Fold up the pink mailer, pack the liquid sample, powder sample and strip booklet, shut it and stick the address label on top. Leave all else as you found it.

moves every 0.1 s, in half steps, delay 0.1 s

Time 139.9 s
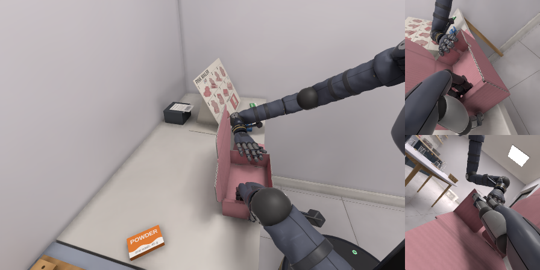C534 R543635397501578437511438423029t555604574i526643597m504653602r482645597l460625583e607585436 L530626336484598511479507403030t515473624i521427625m504428625r488430622l473429609e571595243

Lt500495499i500505499m500504499r500501500l500503500
R498502500500500500500i501499501l499494507 Lt500494499i500506499m500505499r500501500l500503500
Rl499495505 Lt500494498i500507498m500505499r500502500l500503500
Ri501500500 Lt501493498i500506499
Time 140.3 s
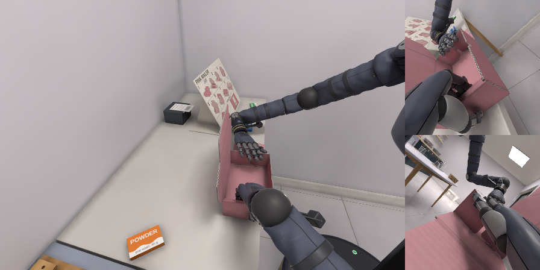C534 R542635397499578437513438423028t555604574i526641599m504653602r482645597l460622587e607585437 L530626335484598511479507403023t515468623i521431625m504431625r488431622l472432609e571595243

R500506500i500502498l500496504 Lt501492498i500506499m500504500r500502500l500502500
Rl499498502 Lt501491498m500504500
Rl499499501 Lt501490497i500505499m500504499r500502499l500502500
Ri500501499 Lt501489497i500506499m500504499r500502499l500502500
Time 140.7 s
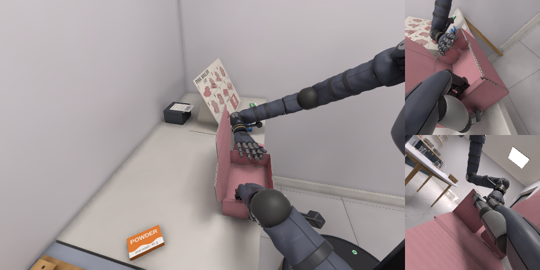C534 R542635397500578437513438423029t555604574i527643597m504653602r482645597l460620588e607585437 L530626335484598511479507403016t516466623i521435624m504435625r488434622l472435609e571595243

R500508500501500494500l500499500 Lt501488496i500506499m500504499l500502500
R502516500504502491500l501500500 L500502502t501488496i500506499m501504499
R502522498504502489500 L500502500t501486495i499507498m501505498l500502500
Rl500498503 L498502498t501485495i499508498m500505498
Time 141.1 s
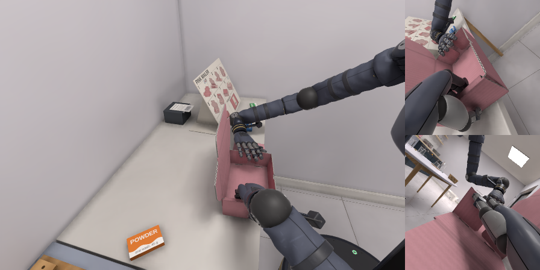C534 R542635397501578438511438422030t555604574i527645595m504653602r482645597l461623585e606585436 L530626335484598511479507403012t516463622i521437624m504437625r488435621l472437609e571595243

R502518500l499498503 L496502497t501485495r500501500
L496500499t501485495i500508498m500506499l500501500
Ri501498502l498496505 L498498502t501485494i500507498m500505499l500502500
Ri501497503 Lt502484493i500509497m500506498r500501500
